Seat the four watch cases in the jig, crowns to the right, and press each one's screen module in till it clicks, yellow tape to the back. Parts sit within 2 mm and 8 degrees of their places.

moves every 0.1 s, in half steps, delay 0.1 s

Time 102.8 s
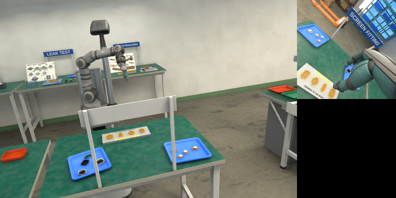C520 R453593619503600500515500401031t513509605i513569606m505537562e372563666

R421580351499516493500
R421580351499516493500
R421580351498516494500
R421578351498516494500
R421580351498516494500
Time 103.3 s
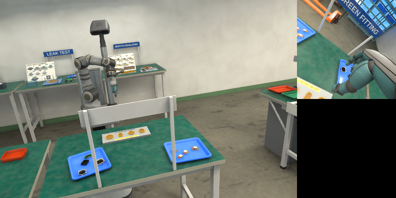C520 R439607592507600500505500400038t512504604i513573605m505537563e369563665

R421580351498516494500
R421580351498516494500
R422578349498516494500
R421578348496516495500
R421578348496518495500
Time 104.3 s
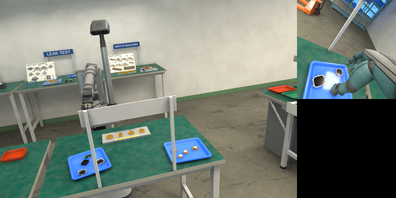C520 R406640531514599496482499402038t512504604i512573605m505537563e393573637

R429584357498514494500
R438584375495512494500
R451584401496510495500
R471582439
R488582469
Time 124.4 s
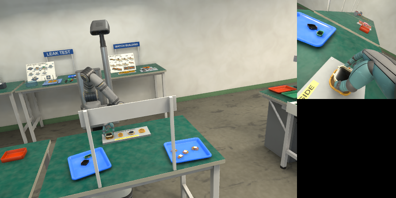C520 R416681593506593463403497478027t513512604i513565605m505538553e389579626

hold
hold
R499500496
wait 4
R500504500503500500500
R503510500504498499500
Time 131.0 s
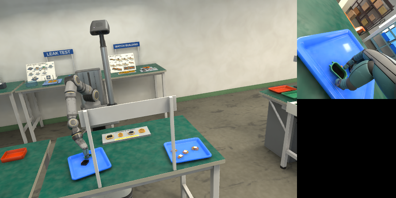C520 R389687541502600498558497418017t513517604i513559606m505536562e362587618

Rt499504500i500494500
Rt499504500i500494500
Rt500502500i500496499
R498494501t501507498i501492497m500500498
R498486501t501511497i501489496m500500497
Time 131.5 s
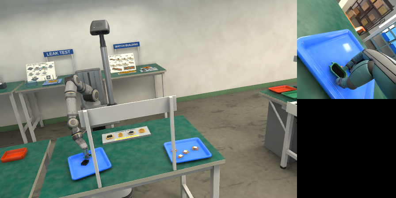C520 R389687541502600498558497418013t513519605i513554606m505536562e362587618

R505468509502508499500
R516448523502522499500t501512497i502489497m500500497
R536438545502542499500m500500497
R552448568501564502500
R566466588501578502500
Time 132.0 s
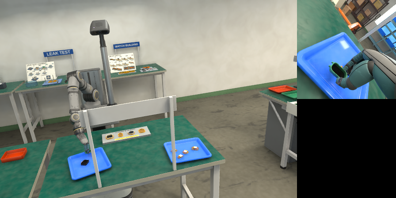C520 R392679545502600498546497411012t513520604i513554605m505537558e366581623

R571482597500588500500t501511498m500500497e598448577
R572492602500592500500
R570498603500594500500
R570504606501594502500m500500498
R571504607501594502500
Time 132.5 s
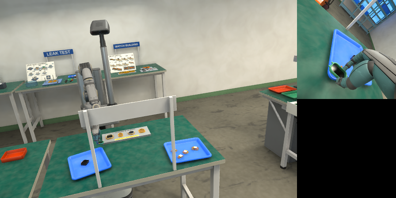C520 R405675561501600497494497400012t513520604i513554605m505537555e383571637

R572502606501594502500
R574502605503594500500m500501499
R577502605503594500500
R577506605503594500500
R576512603504590502500
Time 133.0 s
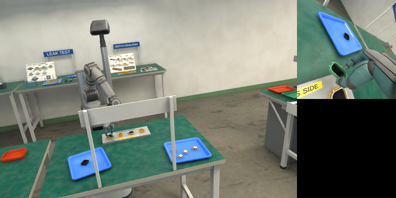C520 R421676584499600497430497429013t513520604i513554605m506537553e393572638

R572524599503588500500
R561528582503574500500
R543526560503554500500
R525516534503532500500
R510508515
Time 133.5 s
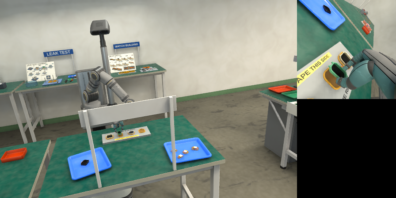C520 R433679600498600499404498471013t513520604i513554605m506538553e405580634

R504502505500506500500
hold
R499500498
hold
hold
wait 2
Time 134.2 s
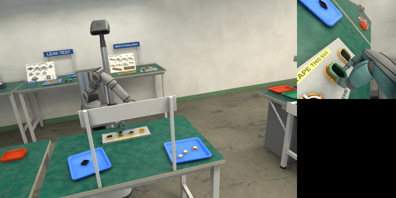C520 R434681602497600499403497477013t513520604i513554605m506538553e407582633

R497498497
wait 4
R497506500499500498500
R497510500497502497500
R497516500
R497518500
R497516500
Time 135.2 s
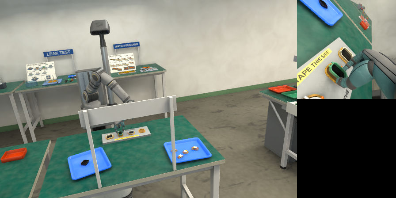C520 R434682602498600498403498478013t513520604i513554605m506538553e407582633

R497512500
hold
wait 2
Rt501506499i501495499
Rt499500500i500499500
Rt500499500i500501500
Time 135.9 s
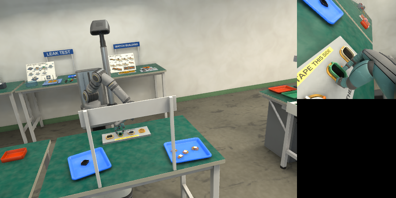C520 R434684602499600498402498478013t513520604i513554605m506538553e407583632

R500500500t500498500i500502500
Rt500497500i500502500
R500496500t500496500i500503500
R499488498t500490500i500511499m500499504
R495478494499500498500t500485500i500516499m500499506
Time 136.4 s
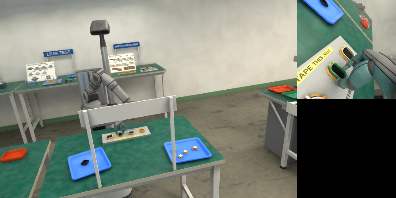C520 R434684602499600498402498478017t513518604i513557606m506538553e407583632

R484462477496504498500t500489500m500499507
R471452454493508498500t500496500i500507500m500500505
R452458421489516499500m500500504
R435472393485520497500
R422488375482524497500
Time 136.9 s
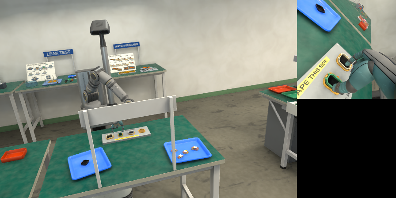C520 R431677596500600495402499481035t513506604i513572605m506536561e403580633

R418496366480526498500
R417500364479526499500
R417500362480526501500
R417500362480526501500
R417502362478526502500
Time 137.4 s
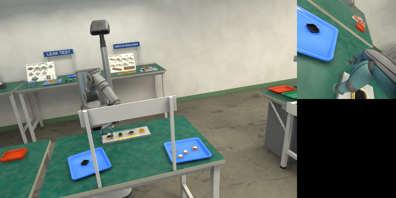C520 R415676570499598483400499499035t513507604i513572605m505536562e399583626

R415510363478526502500
R417520364478524502500
R420534369480524503500
R428544378481522505500
R443540407485518504500
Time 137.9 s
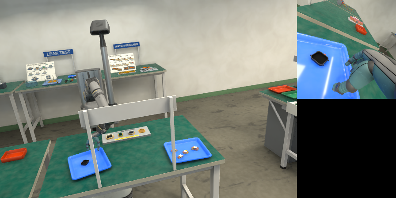C520 R399678542493595470401498517035t513507604i513572605m505536562e396595614

R463530438488510502500
R479516468493506501500
hold
hold
hold
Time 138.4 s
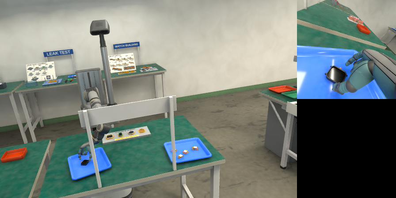C520 R390684529488593465403498526035t513507604i513572605m505536562e395609607

hold
hold
hold
R501498502
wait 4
R500510500t500505500i500494500
R500520500500498500500
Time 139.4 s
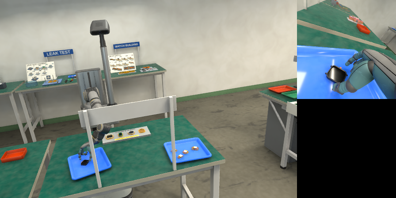C520 R391684529488593464403498526035t513507604i513572605m505536562e396609607

R500520500t500505500e512512498
Rt500504500i500495500e508506501
Rt500504500i500495500
Rt500504500i500495500
Rt500504500i500496500
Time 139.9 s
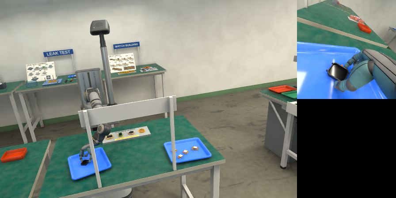C520 R391687529489593464403498525025t513513605i513564605m505536562e397610607

Rt499500500i499500500
Rt500504499i500496499
Rt500508499i501492499m500500498
Rt500511498i501490498m500500497
hold
R497500500t501512498i501489498m500500497
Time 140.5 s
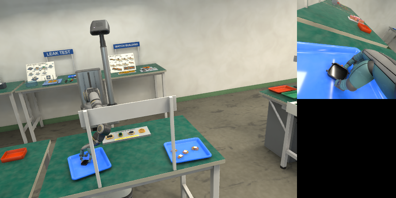C520 R391687529489593464403498525021t513515604i513561605m506536560e397610607

Rm500500497
hold
Rm500500497
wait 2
R498490501m500500498
R504478505
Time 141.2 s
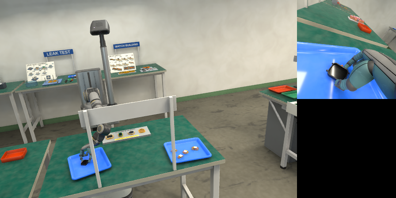C520 R391687529489593464403498525021t513515604i513561605m506536555e397610607

R519454521500498500500
R539438543500494500500
R568440571500488500500m500501499
R591456594500484500500
R605476611500482500500
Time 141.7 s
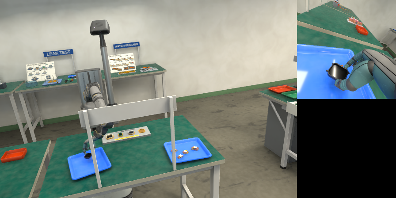C520 R396679534490593464403498522021t513515604i513561605m506537553e398601611

R612490617501480502500
R615496621503480500500
R615498621503480500500
R614498619502480499500e541474554
R614500619500480500500
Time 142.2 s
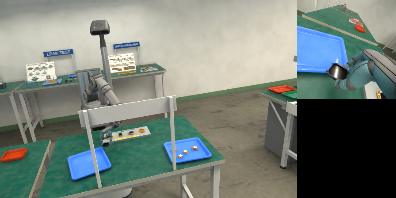C520 R421676559495593463400498508021t513515604i513561605m506537553e404590623

R614500619500482500500
R614500619500482500500
R614498619502480499500
R614500619502480499500
R614502619502480499500
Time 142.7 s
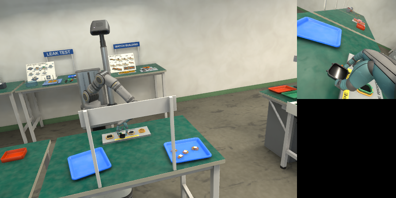C520 R444676583500593462400498494021t513515604i513561605m506537553e413587632

R614506619500480500500
R610514614500482500500
R602524608500482500500
R579526583502486499500
R554522557502490499500
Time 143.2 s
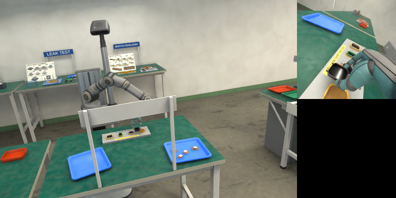C520 R465678604505593462402498482021t513515604i513561605m506537553e423593640

R525512528
hold
hold
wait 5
R497498497
hold
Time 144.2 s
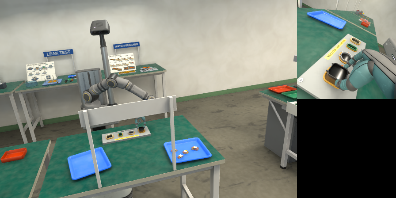C520 R472680611507593463402498478021t513515604i513561605m506537553e428597643

hold
R500504497498498501500
R502510499496498501500
R502516499
R500518500
R499516498
R499512498
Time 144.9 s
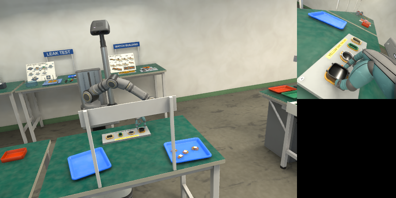C520 R472683611506592462403497477021t513515604i513561605m506537553e429599643

hold
hold
Rt500511499
hold
hold
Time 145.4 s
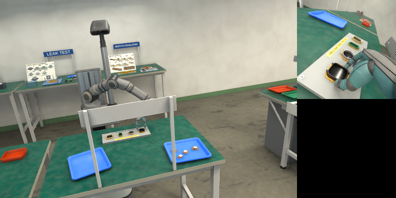C520 R472684611507592461403497477021t513516604i513561605m506537553e429600643

R497500500t500505499i501494499
Rt500500499i500499500
Rt500499500i500501500
Rt500498500i500502500
R499498498t500498500i500502500
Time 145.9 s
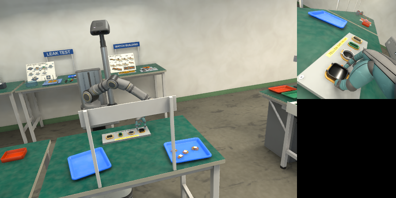C520 R472684611507592461403497477023t514515604i513562605m506537553e429600643

R499496498t500497500i500503500
R499488498t500495500i500503500
R499480498i500503500
R499468498t499498500i500503500m500499504
R499458498t499500500i500502500m500499506
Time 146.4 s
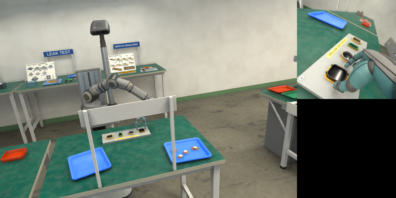C520 R472682611507592462403497477029t514510604i513566605m506537553e429599643

R499460498m500499506
R499466498m500500505
Rm500500504
hold
hold
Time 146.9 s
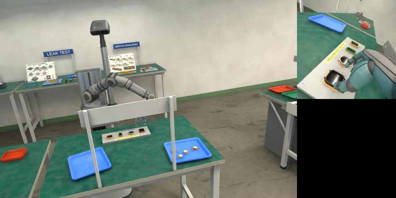C520 R472676611507592461403497477029t513510604i513568605m506536560e427595643

hold
Rm500500501
B501505500
B503515500
B505527500
B506539500
B508548500
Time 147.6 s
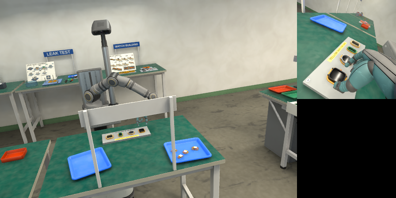C520 R475675611507592461403498477029t513510604i513568605m506536562e432595644

B509557500
B511563501
B511568501
B512570500
B512572500
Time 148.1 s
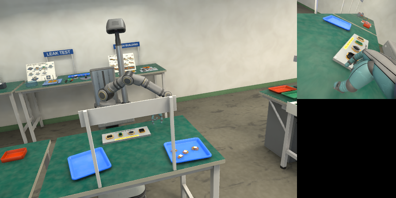C520 R507676613507592461403497477029t513510604i513568605m506536563e461595646

B512571500
B511568501
R497498500 B511563500
B510556500
B508548500
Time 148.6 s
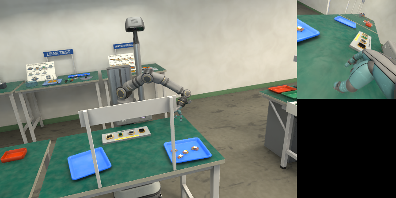C520 R542676616507592461403497477029t513510604i513568605m506536563e496595648

B506538500
B504527500
B503515500
hold
hold
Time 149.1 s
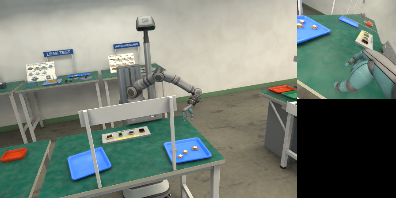C520 R560676617506592461403497477029t513510604i513568605m506536563e513595649

hold
hold
hold
hold
hold
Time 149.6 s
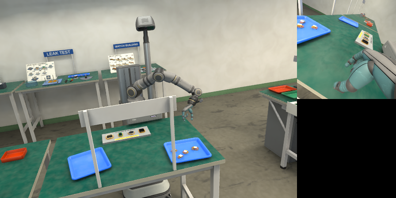C520 R559676617507592461403497477029t513510604i513568605m506536563e514595649

R497498487500494500500t500505500i500495500
R496500467499486498500
R493500424496470498500t500505500i500495500
R491500384493454495500t500502500
R489500349492440493500t500506499i500494499m500500499
R488498332492432493500t500499500i500499500m500501500
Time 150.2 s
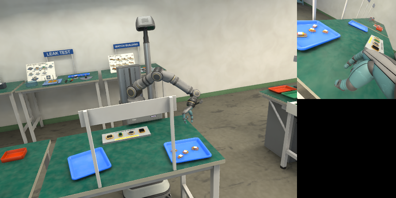C520 R559676605514591461408498461022t513515604i513563605m506536563e511593647

R488498325492428493500t500504500i500495500m500500499
R488500322491426492500t500499500i500502500m500500501
R487506321492426491500
R487514321494426489500t500499500i500503500
R488528325496428488500
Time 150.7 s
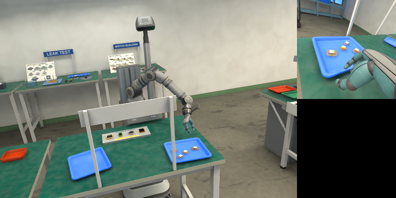C520 R558676574534588468433499426019t513517604i513561605m506536563e501589637

R487540334497432490500
R490538369497446493500
R491530409498462494500
R495516450498478494500
R497506477
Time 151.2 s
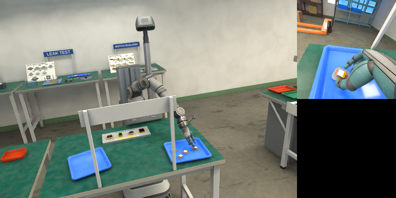C520 R556683545549586484469500405020t513516604i513562605m506536563e494598624

hold
hold
hold
R500510500t500503500i500498500
R500518500t500505500i500495500
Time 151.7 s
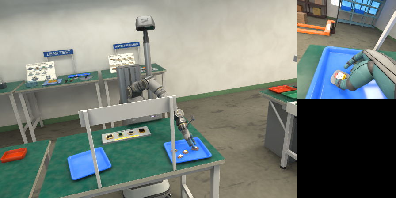C520 R556684543551585486474500404020t513517604i513562605m506536563e493600622

R500518500
Rt500504500i500495500
Rt500503500i500495500
Rt500503500i500495500
R500500500t500503500i500495500
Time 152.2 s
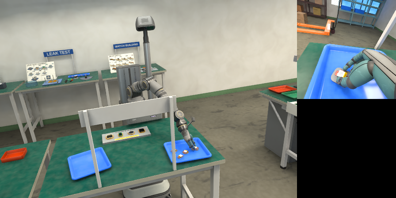C520 R556686543551585486474500404011t513522604i513555605m506536563e494602622

R499502498t500503500i501495500
Rt500503500i501495500
Rt500501500i500498499m500500499
Rt500503499i500497498m500500498
Rt499505499i500495499m500500497
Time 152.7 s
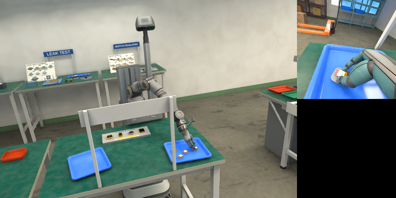C520 R556686542551585486474500404008t513524605i513552606m506536563e494602622

hold
Rm500500497
R498496501
R498488501
R485470504498494501500e492472512
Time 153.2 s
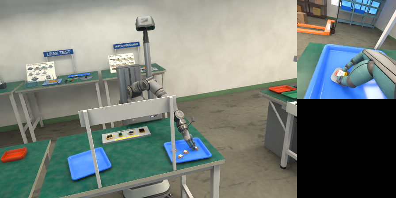C520 R556686542551585486474500404007t513524605i513551606m506537559e494602622

R465446510498486501500e475444520
R435440519500474500500e444428517
R412452527501466502500e399432496
R395472533503460500500
R385486539503452500500t502504499
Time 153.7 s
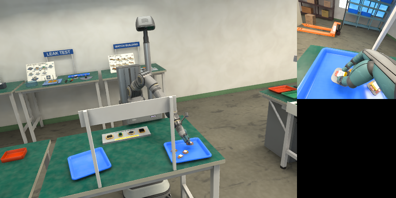C520 R547678546552585492487499401007t512524604i513551606m506537558e487592624

R373490543502446499500
R361492548499440498500
R352492549499436498500
R350492549499434498500
R347494549500434497500
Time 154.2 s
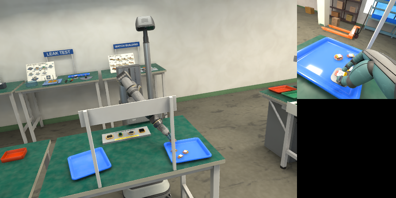C520 R521676556551585512524500403007t514524604i513551606m506537558e451590621

R347496549502434499500
R345498550502434499500
R346500552500434500500e428522535
R348500550500434500500
R349500552502434499500
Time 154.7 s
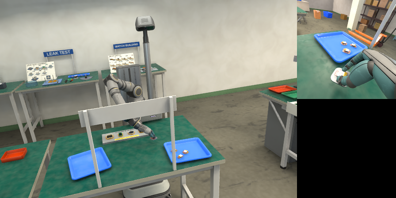C520 R491676567541585533564500423007t514524604i513551606m506537558e427594629

R349498552502434499500
R348500553502434499500
R348500553500434500500
R349500552500434500500
R349500552500436500500
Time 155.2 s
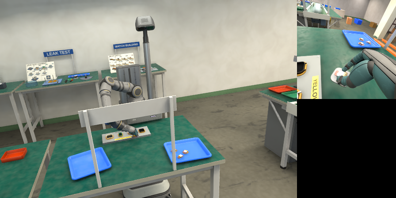C520 R461676578522585547591499458007t514524604i513551606m506537558e419599632

R351500554502436499500
R351502554503434500500
R355508553501436502500
R361518550501438502500t499504499
R386520543500448500500
